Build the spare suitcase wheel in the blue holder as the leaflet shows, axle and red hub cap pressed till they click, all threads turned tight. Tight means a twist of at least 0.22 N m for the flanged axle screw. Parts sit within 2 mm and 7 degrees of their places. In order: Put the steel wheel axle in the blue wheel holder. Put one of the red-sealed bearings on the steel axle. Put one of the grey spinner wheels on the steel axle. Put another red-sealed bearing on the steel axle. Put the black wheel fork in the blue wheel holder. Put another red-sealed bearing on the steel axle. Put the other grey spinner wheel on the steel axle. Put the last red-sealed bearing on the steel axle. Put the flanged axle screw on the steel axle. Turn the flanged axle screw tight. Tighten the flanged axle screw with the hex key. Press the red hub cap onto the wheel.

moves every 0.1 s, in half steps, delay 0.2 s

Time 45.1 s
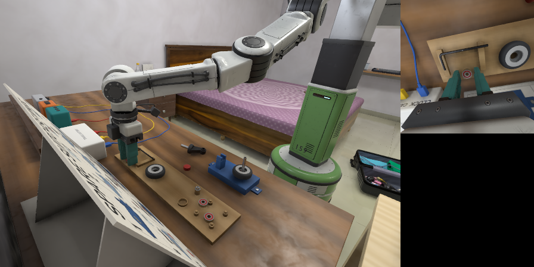C526 R454590379500600500573500431033e534513390

hold
hold
hold
hold
hold
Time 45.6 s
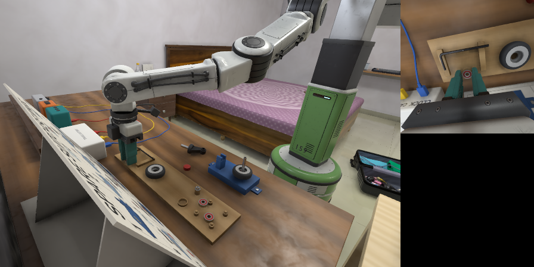C526 R454590379500600500573500432022e534513390

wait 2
R500486500
R502472501
R503448499500502500500
R506428500
R522414497502504501500
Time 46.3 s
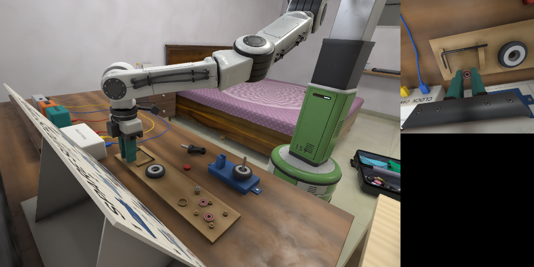C526 R454587379500600500573500432021e535512389

R542414494e546468454
R566432490501506498500
R586454488501508498500
R599478487501506498500
R603494487501506498500
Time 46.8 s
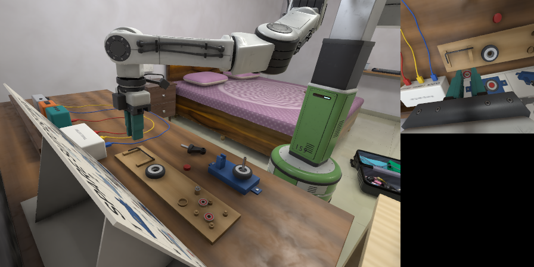C526 R465566377499600500570500429021e550505376

R603502487503506499500e600512471
R604502485503506499500e602508476
R605502485501506498500e604510483
R605504485501506498500e602512491
R604504485501506498500e602510497
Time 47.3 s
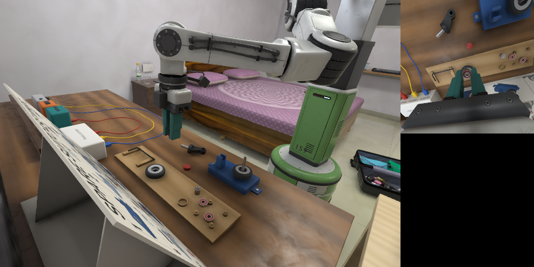C526 R489564373499600500567500425021e572508369

R603504487503506499500e602508501
R603504487503506499500e603506508
R602502484501504498500e601500511
R595502486500504500500
R583502489500504500500
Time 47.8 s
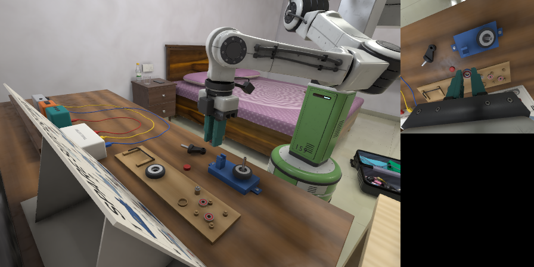C526 R517565369499600500562501422021e600510369

R561502492501504498500
R537500495
R517500499
hold
R500500500
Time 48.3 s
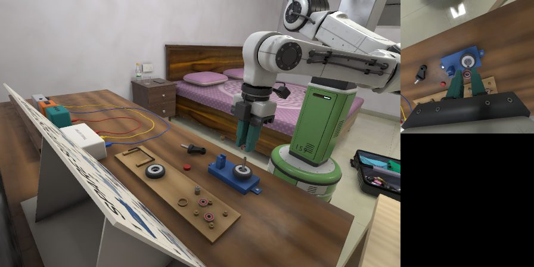C526 R536565367500600500560500420021e619510373

hold
R500502500
R498512499
R498524499499500502500
R498528499
R500526500
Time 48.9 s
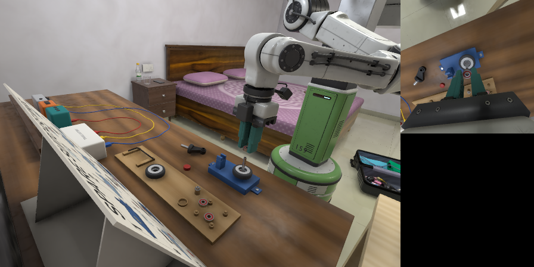C526 R536566366500600500560500420021e619511373

R500522500
R500516500
hold
hold
hold
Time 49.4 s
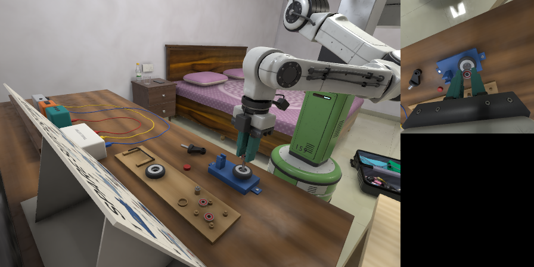C526 R536573366499600500560501420021e619515375

hold
hold
R500498500
hold
R500498500
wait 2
R500508500
R500520500
R500534500
R500540500e498514506
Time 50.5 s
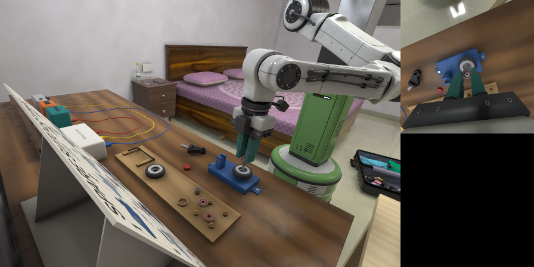C526 R536575366499600500560501420021e619516375

R500534500
R498520499
hold
hold
hold
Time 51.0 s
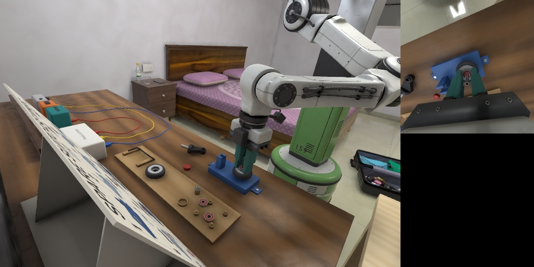C526 R536582367499600500560500420021e619518376

R500500500497500501510
R500500500497500501509
R500500500500500500500
hold
hold
hold
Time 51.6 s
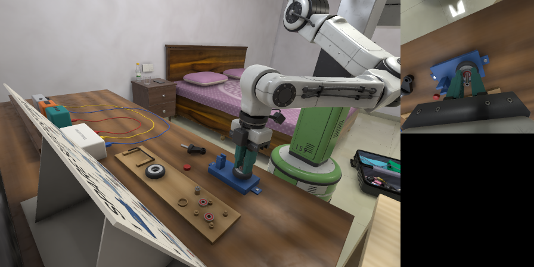C526 R536582367499600500560500420022e619519377

hold
hold
R500486500500500500508
R500470500
R496446505
R489432513500502500500
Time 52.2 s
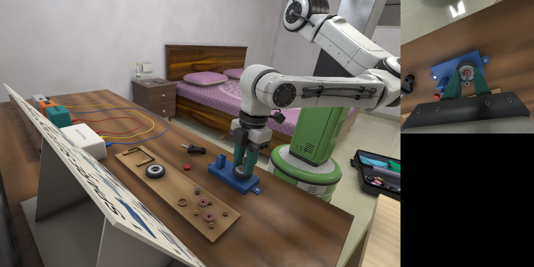C526 R536581366499600500560500420030e619518376

R476444536501516503500
R460468559500528506500e473488487
R449488574501534509500e463500490
R445500579501538509500e454508492
R447510573501538509500
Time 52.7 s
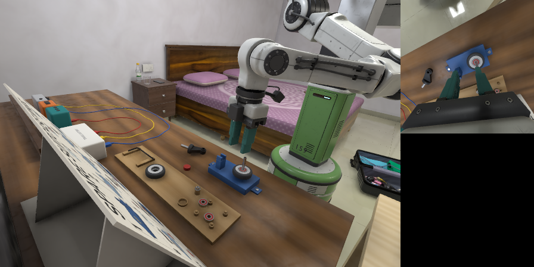C526 R531568374497600500551501414038e615513373

R451514566501536509500
R458520558500534506500
R462528553500532506500
R466544548499528508500
R471556539499526508500
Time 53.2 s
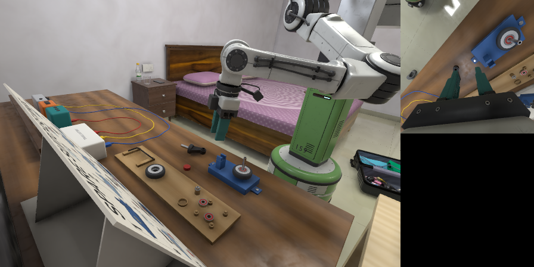C526 R518571392490599503519504402038e604517372

R481550526501520504500
R491536510499512502500e494510504
R497518501499504502500e501502503
Re504500501
hold
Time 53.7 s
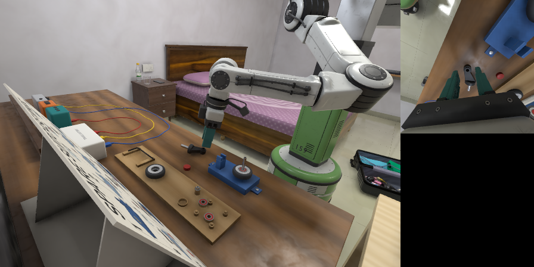C526 R511583401486599505498505400038e599523374

hold
R497508501500502500500
R497520501
R497526501500502500500
R498528499
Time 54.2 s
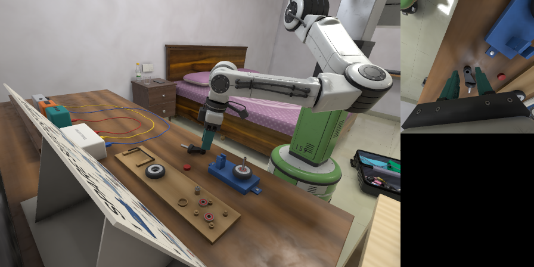C526 R511585401486599505497505400038e599523375

R497526501
R497520503
R497510501
hold
hold
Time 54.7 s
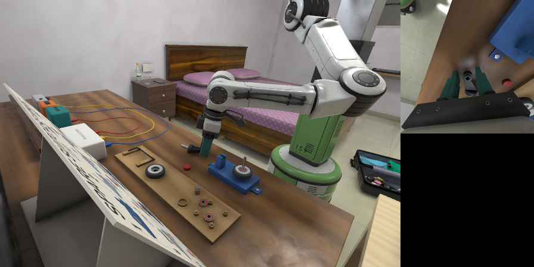C526 R510592401486599505497505400038e598527376

R502498501500500500462
hold
R500500500
hold
hold
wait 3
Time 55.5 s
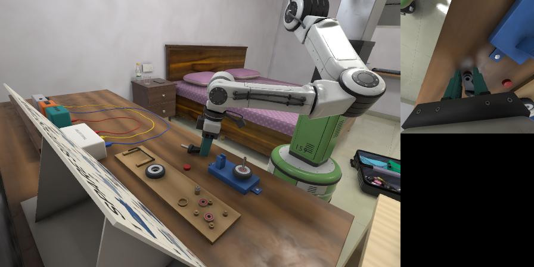C526 R510592401486599505497505400023e598527376

hold
hold
R503488499
R503474499
R503454499500504500500
R504436499498506499500
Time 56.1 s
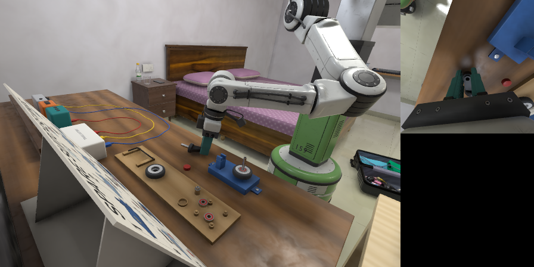C526 R510590401486599505497505400021e598526376

R509420492497510497500e496450473
R515412480497512495500e501440471
R529420463497518495500e516440476
R542438446496522492500
R553462433496524492500
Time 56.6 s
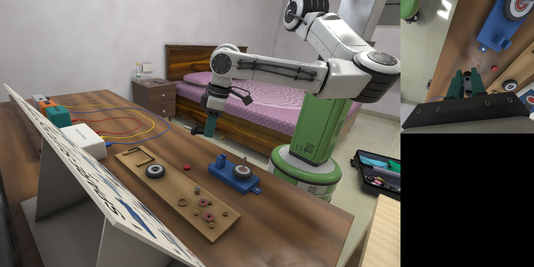C526 R514569397489599504486502401021e600513370

R558482424496524492500
R558496422496522492500
R558502422496522492500e551470504
R554504429496520492500e543470503
R547502437496516494500
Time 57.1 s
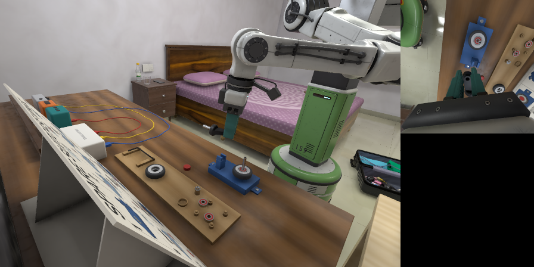C526 R528564379496600503467501406021e611505369

R533502456497512497500
R521500473499506497500
R510500488499502497500
hold
hold
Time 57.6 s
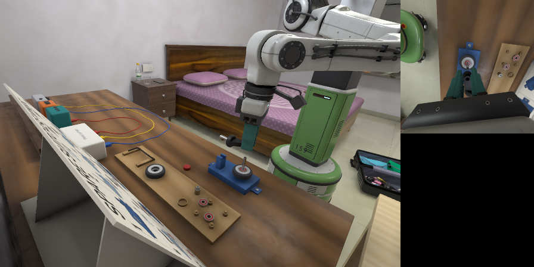C526 R537565366500600501457500410021e619500370

hold
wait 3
R500512500500502500500
R500524500
R500530500500502500500
R500528500
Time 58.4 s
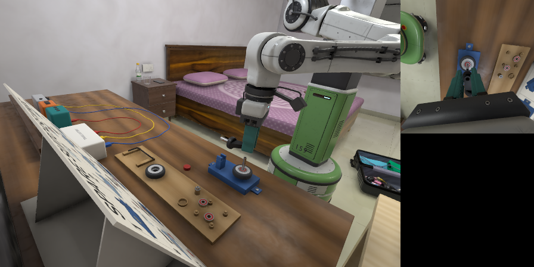C526 R537566366500600500456500410021e619500370

R500522500
R500514500
hold
hold
hold
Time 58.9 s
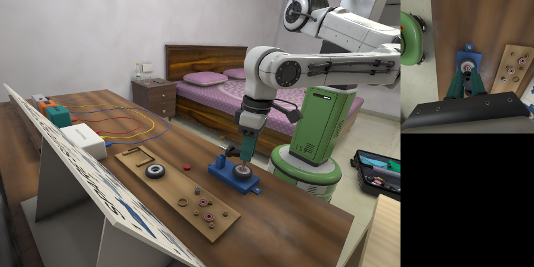C526 R537572366500600500455500411021e619504371

R500508500
R500516500
R500522500
R500524500
R500524500
R500518500
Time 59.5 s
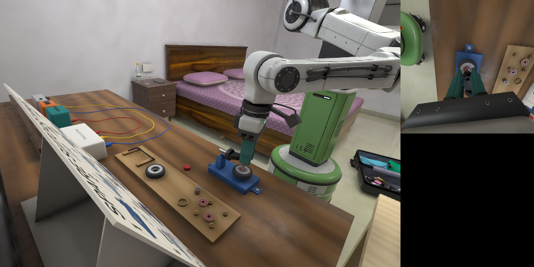C526 R537575366500600500455500411021e619506371

R500514500
R500512500
hold
hold
hold
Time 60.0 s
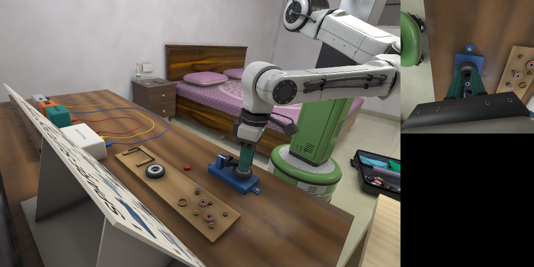C526 R537581366500600500455500411021e619509372

R500500500500500500511
hold
hold
hold
hold
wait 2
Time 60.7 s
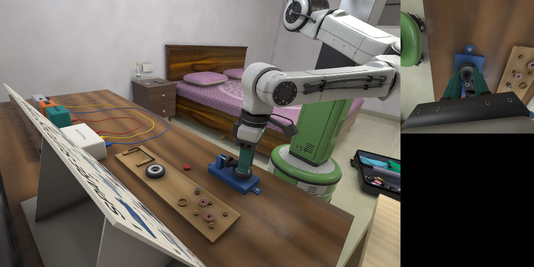C526 R537581366500600500455500411032e619509372

hold
R500488500e501488496
R498472499e504478493
R496450494
R492438487500504500500
R479448468500516500500
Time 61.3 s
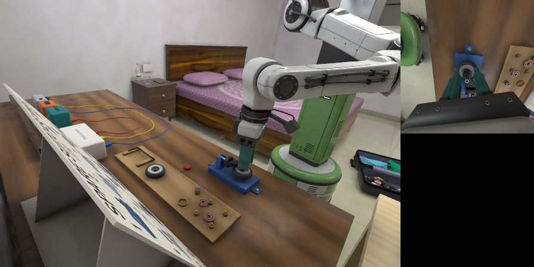C526 R537577366500600500455500411032e619507372

R466470449500528500500
R457488436500534500500
R454498428499536502500
R455504429499538502500e444488486
R458506434498538499500
